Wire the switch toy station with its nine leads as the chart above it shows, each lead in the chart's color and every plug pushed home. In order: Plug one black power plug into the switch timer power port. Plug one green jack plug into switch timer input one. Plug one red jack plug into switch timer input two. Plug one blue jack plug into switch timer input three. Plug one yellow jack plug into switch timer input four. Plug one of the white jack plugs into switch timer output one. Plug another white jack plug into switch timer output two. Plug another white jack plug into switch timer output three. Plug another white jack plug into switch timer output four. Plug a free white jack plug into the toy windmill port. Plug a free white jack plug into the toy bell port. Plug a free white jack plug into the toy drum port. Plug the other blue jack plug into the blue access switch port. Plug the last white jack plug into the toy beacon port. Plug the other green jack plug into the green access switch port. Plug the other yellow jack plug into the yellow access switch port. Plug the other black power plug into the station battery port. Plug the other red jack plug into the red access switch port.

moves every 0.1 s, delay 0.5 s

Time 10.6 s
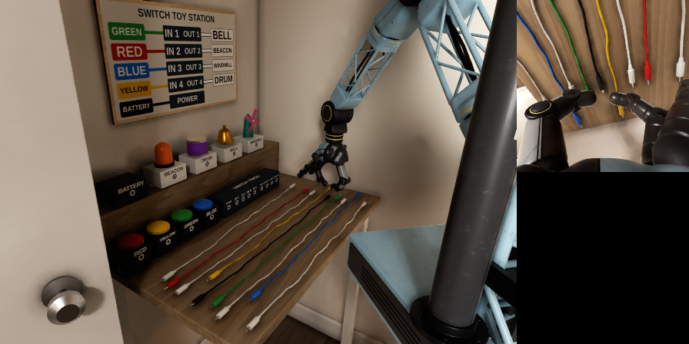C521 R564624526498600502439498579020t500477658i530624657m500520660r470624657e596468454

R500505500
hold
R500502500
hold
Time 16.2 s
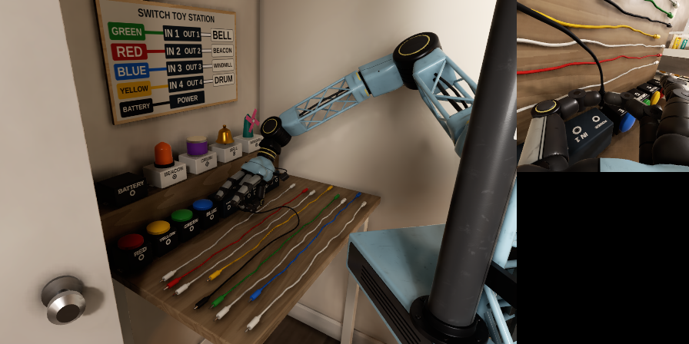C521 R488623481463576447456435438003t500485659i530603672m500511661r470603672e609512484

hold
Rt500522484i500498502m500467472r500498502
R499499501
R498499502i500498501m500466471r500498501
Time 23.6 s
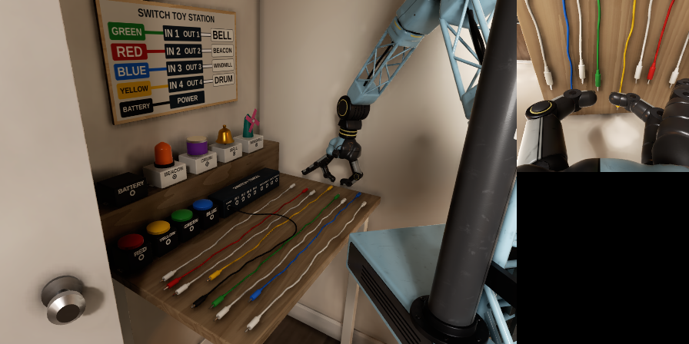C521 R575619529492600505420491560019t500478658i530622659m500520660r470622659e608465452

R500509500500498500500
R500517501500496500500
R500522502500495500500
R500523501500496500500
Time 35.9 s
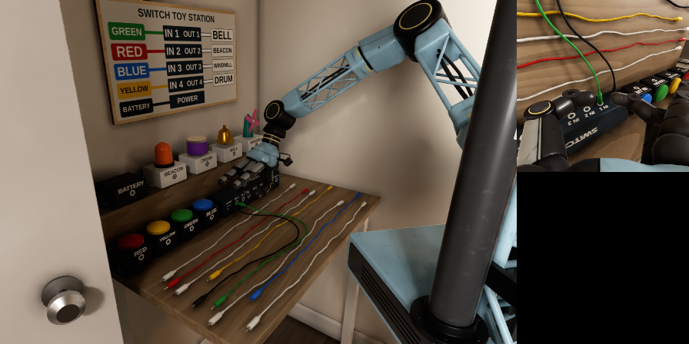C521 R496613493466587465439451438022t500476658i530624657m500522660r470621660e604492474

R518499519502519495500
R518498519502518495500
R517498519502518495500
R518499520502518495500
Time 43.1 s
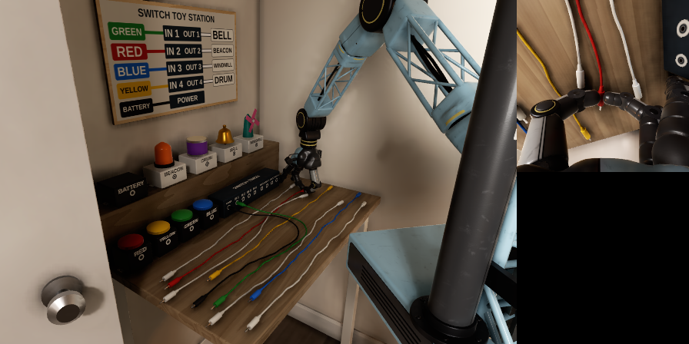C521 R544629539497600504447495585003t500484659i530607670m500510660r470606671e578479460

R500482492503481503500
R500485492503480504500i500499500m500465471r500496501
R501486493503480504500
R500488493503481504500i500498501
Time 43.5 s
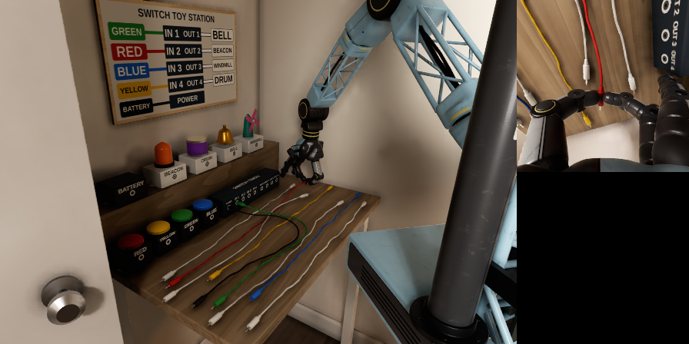C521 R545620538495600506442492581003t500484659i530600675m500510660r470600674e581473456

R498488492502481504500i500497501
R498490491502481505500
R495492490502481505500
R493494489501481505500
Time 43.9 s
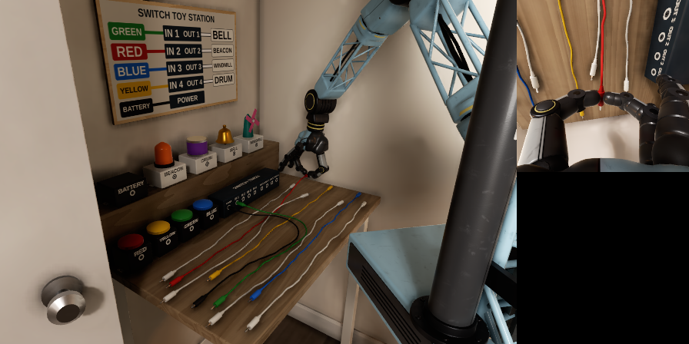C521 R545612534488599509421485559003t500484659i530598675m500510660r470594676e592466451

R490496488501481505500
R489498487500481505500
R487499484500480506500
R485500484500480506500
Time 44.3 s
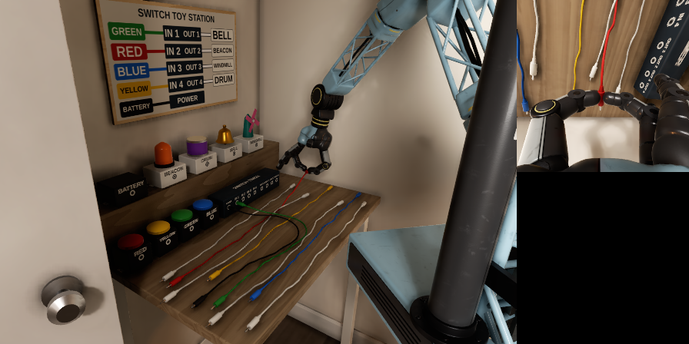C521 R544608531480598509409478535003t500484659i530595676m500510660r470594676e602463450

R484501483500481506500
R481502483499481505500
R480504481498481505500
R479505481498481505500
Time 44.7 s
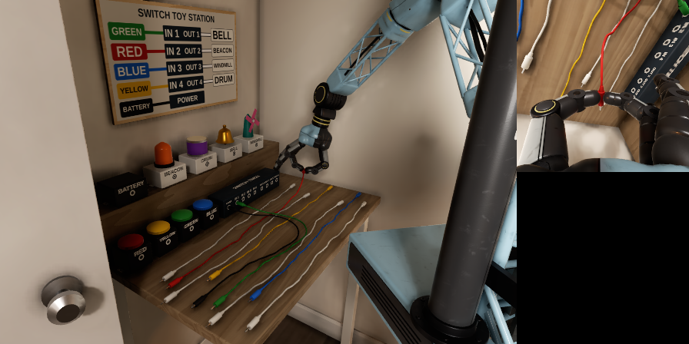C521 R540606526473596504405472512003t500484659i530595676m500510660r470594676e608464451

R478506480498481506500
R476506480498481506500
R476507479497481505500
R476507479497481505500e497520518
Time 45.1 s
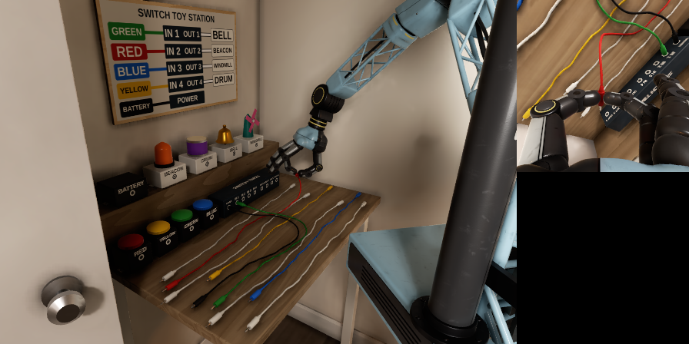C521 R532607519466594495407465486003t500484659i530595676m500510660r470594676e615468454

R475507479497481505500e494521518
R475507479497481504500e493523519
R475509480497481504500e490526520
R474510481496481504500
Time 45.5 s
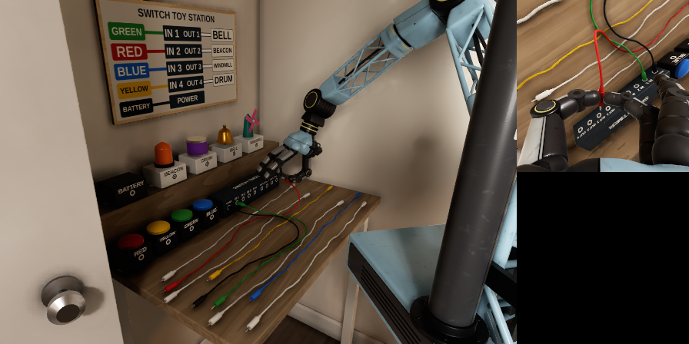C521 R523609510462591483417458462003t500484659i530595676m500510660r470594676e619475460

R472515484496482503500
R472519489496485503500m500465472
R477522497498491502500
R484521504
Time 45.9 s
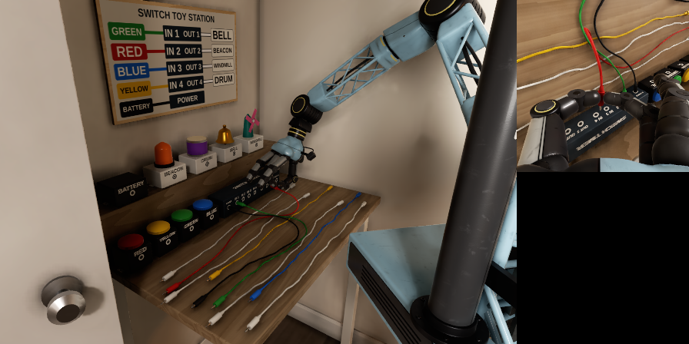C521 R512612500464587467436451441003t500484659i530595676m500510660r470594676e616486470

R490515506
R494510504500500500500
R498505502
hold
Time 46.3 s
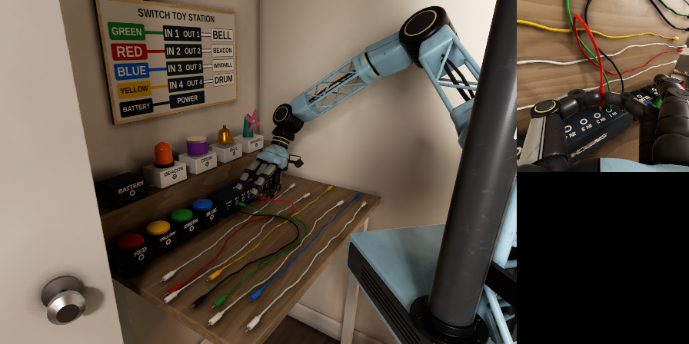C521 R501619496468584455451445432003t500484659i530595676m500510660r470594676e608499478

hold
R500499500
hold
hold
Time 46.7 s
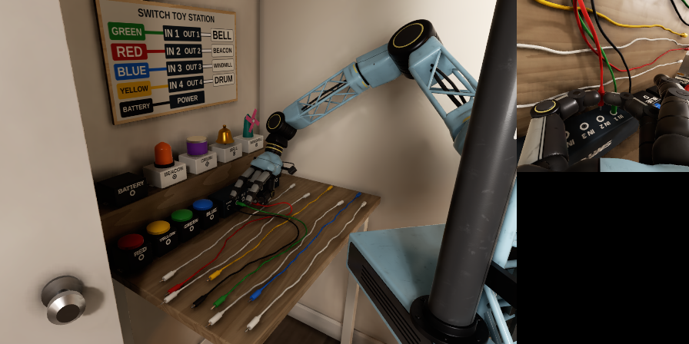C521 R498624497469584455452445432003t500484659i530595676m500510660r470594676e605503480

R500499500
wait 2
R499500501
R498500501
R497499502t500526479m500465473
R495498503
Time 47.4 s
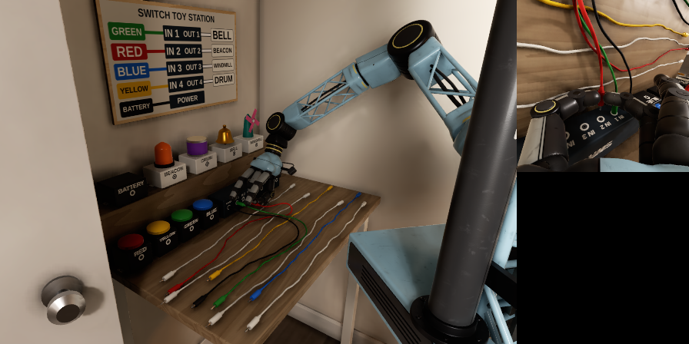C521 R498624497469584455452445432003t500484659i530595676m500510660r470594676e605503480

R492498505
R491499506
R491499506m500465471
R493499505
R494500504
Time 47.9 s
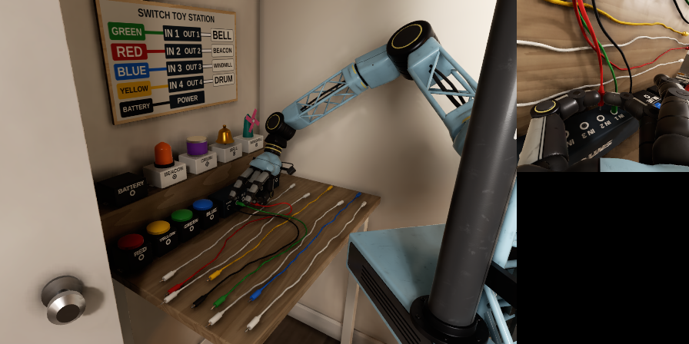C521 R498624498469584455452445432003t500484659i530595676m500510660r470594676e604504481

R494500503
R495500502
hold
hold
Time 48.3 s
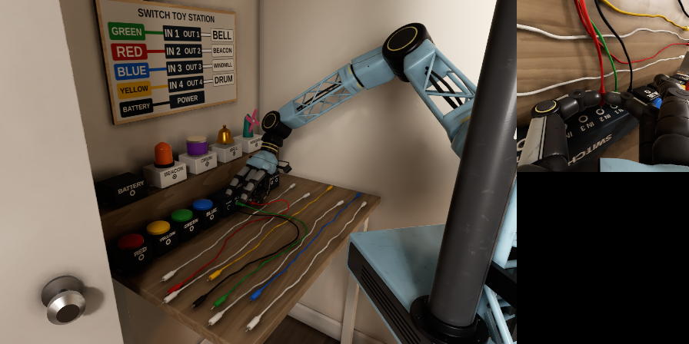C521 R494623501469584455451445432003t500484659i530595676m500511661r470594676e601505481

R496499502
R493499504
R491499505
R490499506
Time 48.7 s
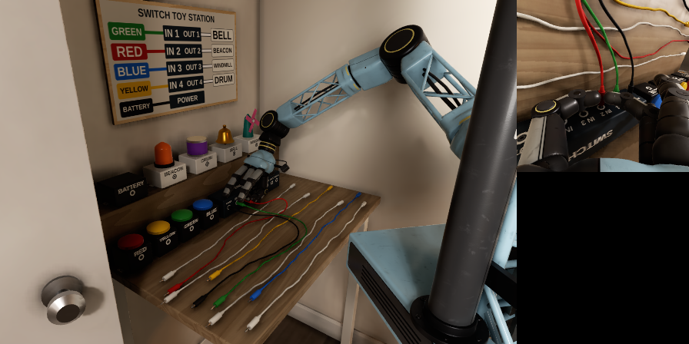C521 R493623502469584455451445432003t500484659i530595676m500511661r470594676e600506482

R493499504
Rt500524481m500464468
R496499502
R497499501
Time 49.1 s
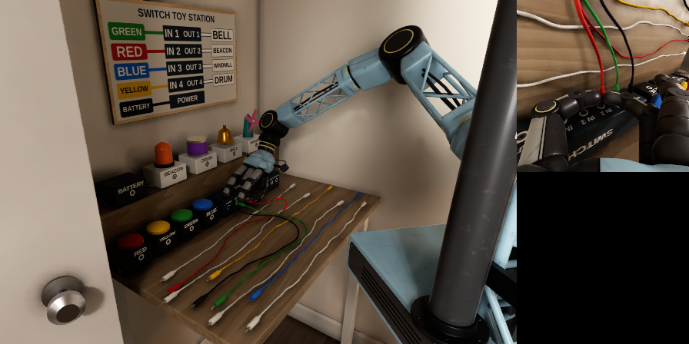C521 R492623502469584455451445432003t500484659i530595676m500511661r470594676e599507482

hold
hold
R498499501t500519486m500471477
R498499500t500507496m500489494
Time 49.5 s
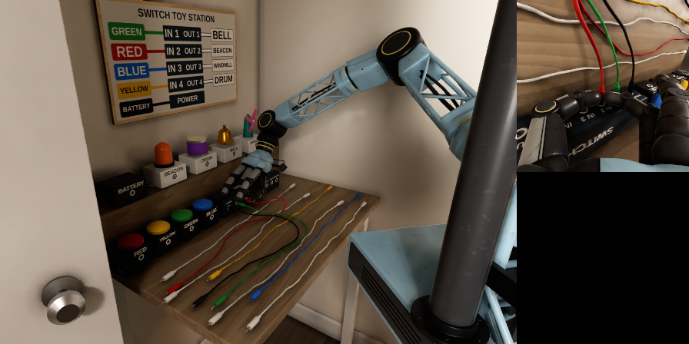C521 R491623503469584455451445432003t500484659i530595676m500511661r470594676e598507482

R499499500t500499500m500499500
Rm500501500
Rt500499500
Rt500499500m500502500
Rt500497500i500502499m500504500r500502499
Rt500494499i500511494m500507499r500511495
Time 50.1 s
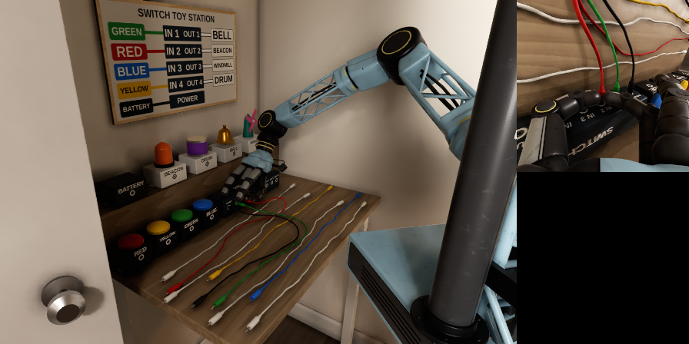C521 R491623503469584455451445432003t500484659i530595676m500510661r470594676e598507482

Rt500492498i500519489m500508499r500520489
R500500500t500496499i500520488
Rt500499500i500518488r500515490
Rt500502500i500511492r500512491
Ri500507494r500509493
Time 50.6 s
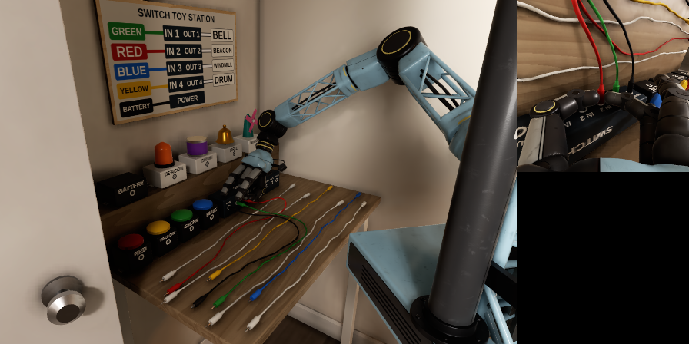C521 R491623503469584455451445432007t500482659i530595676m500512661r470595676e598507482

Rr500506495
R501498500
R503496501501500499500i500502499
R507491501502501499500
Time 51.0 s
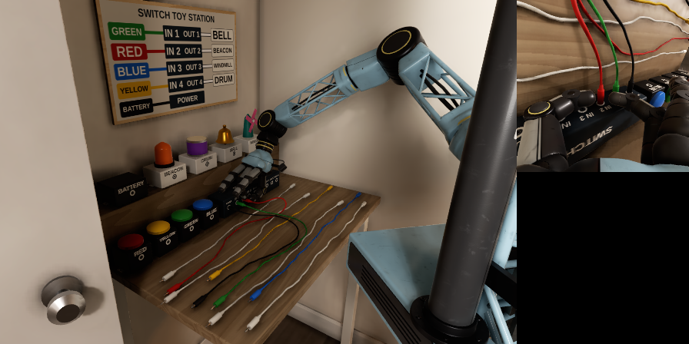C521 R491623503469584455452445432020t500476658i530619662m500520661r470616664e598507482

R512485500503502498500
R519479495503506498500
R524473488503512497500
R531474486503517497500
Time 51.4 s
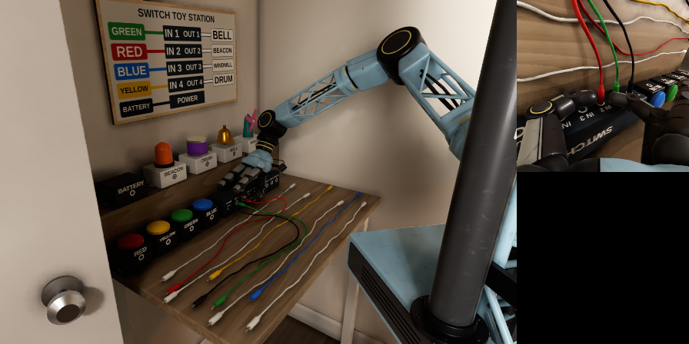C521 R491623503469584455451445432019t500478658i530623658m500520661r470624658e598507482

R534479490504519497500
R536488499504519496500
R536493506503518496500
R537497510503518495500
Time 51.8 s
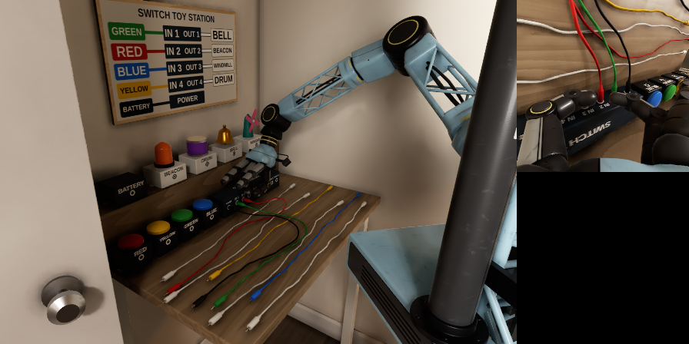C521 R495618503469586460448449432019t500478658i530625657m500520661r470624657e602499478

R538499512503519495500
R537498512503519495500
R537498513502518495500
R537499513502518494500
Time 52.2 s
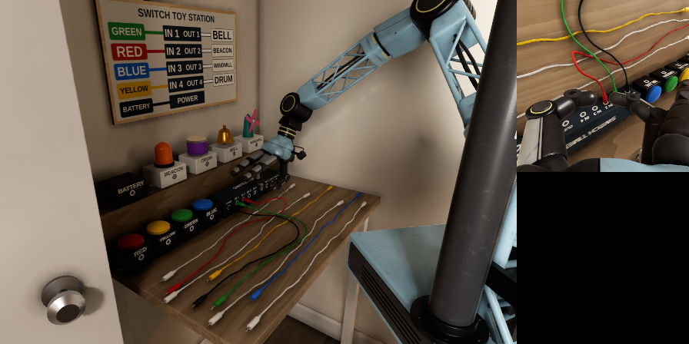C521 R510609500464590475427456447019t500478658i530625657m500520661r470624657e613477463

R537500513502519494500
R536499512502519494500
R537498513501519494500
R537499513501518494500
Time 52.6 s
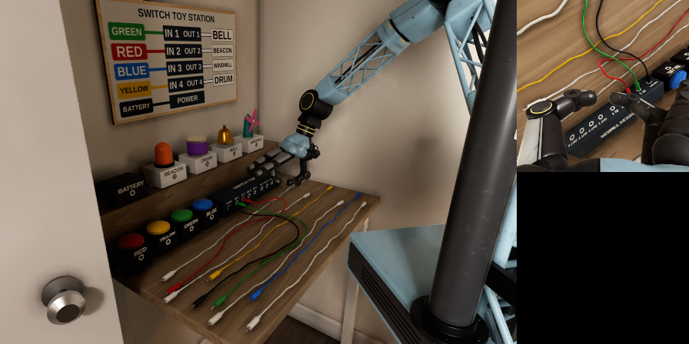C521 R524609504465593487414462465019t500478658i530625657m500520661r470624657e615470456

R537500513500518494500
R537500513500519494500
R538500514500519493500
R539501514500519493500
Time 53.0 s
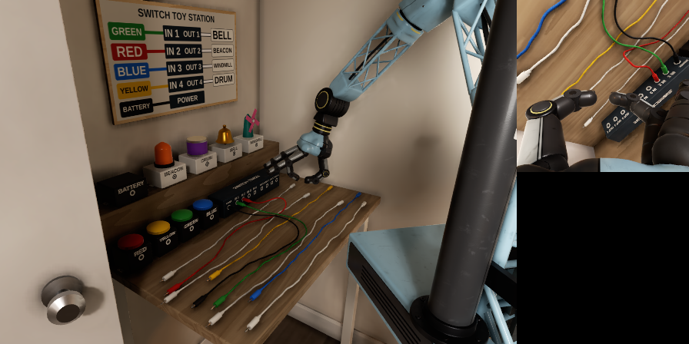C521 R541608510471596499405471492019t500478658i530625657m500520661r470624657e614461446

R540502515499518494500
R542504516498518494500
R544506517498518494500
R544507516498518494500
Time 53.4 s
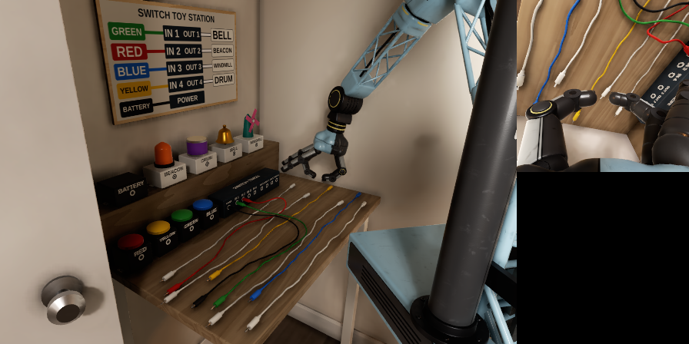C521 R554608515478597505404477514019t500478658i530625657m500520661r470624657e613458443

R544508515498517495500
R536507514498514496500
R526506510499509497500
R514503506499505497500
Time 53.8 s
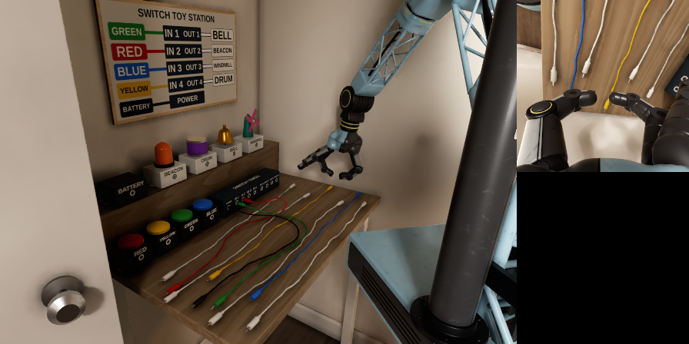C521 R573610522489599508411487543019t500478658i530625657m500520661r470624657e609457442

R505501502
hold
hold
hold
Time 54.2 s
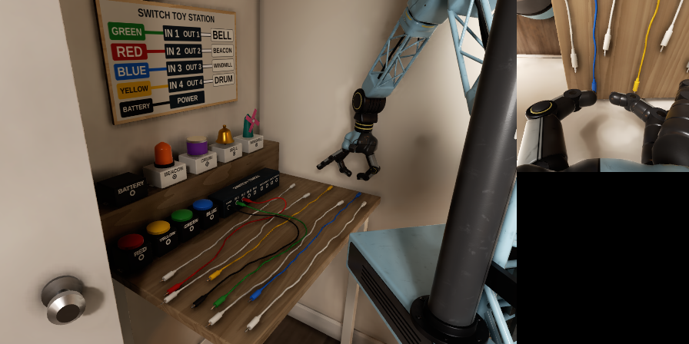C521 R590613528496600506422493562019t500478658i530625657m500520661r470624657e610460446

R500503500
R501507500500498500500
R501514500500497500500
R501519499500496500500
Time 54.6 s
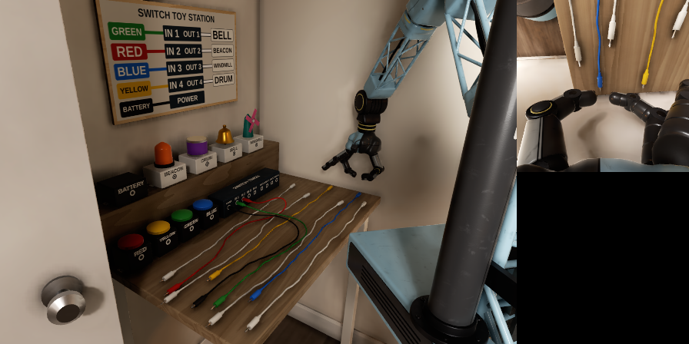C521 R592613529498600505423495564019t500478658i530625657m500520661r470624657e609461446

R500524499500495500500
R500525499501494500500
R501524500501495500500
R501521500
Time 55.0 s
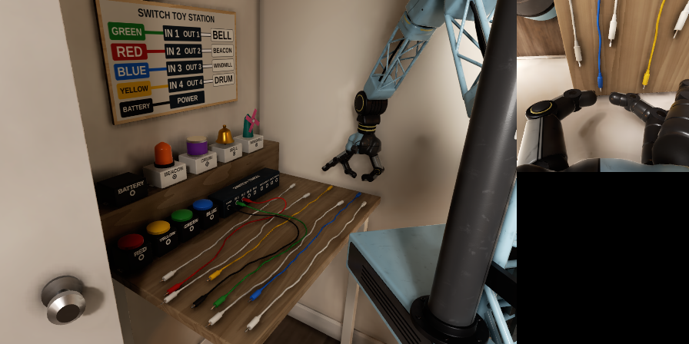C521 R592615529498600506422495563019t500478658i530625657m500520661r470624657e609462448

R501517500500499500500
R500513500
R500508500
R500505500
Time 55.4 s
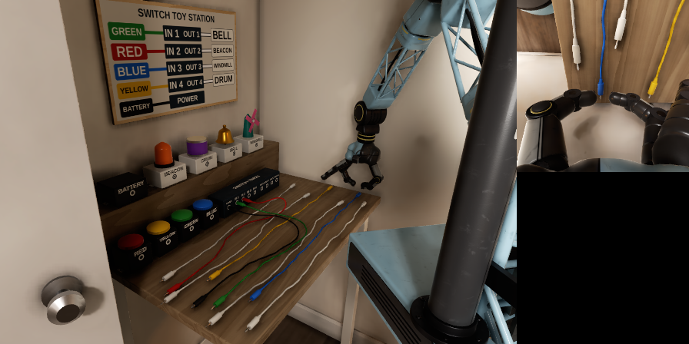C521 R592625529498600506418495557019t500478658i530625657m500520661r470624657e610467453

hold
hold
R499499500t500501500m500498499
R499496500t500504500m500494499
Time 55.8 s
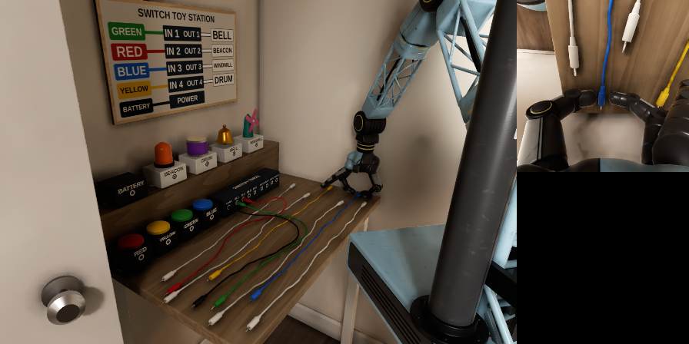C521 R593631529498600506417495556019t500478658i530625657m500520661r470624657e610470457

hold
Rt500504500m500495500
Rt500503500m500496500
Rt500503500m500496500
Rt500504500m500495500
